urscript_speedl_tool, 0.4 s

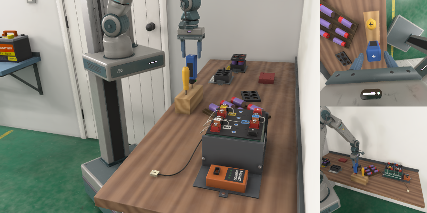R 119 355 1371, 0 100 -1, -92 0 40, 60. Base. Camera 583, -2 40 92, 100 6 0

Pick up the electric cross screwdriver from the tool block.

speedl(in_tool([-0.001, 0.001, 0.128, -0.01, -0.01, 0.01]), a=5)
rq_move(116)
set_base([0.000, 0.000, 0.000])
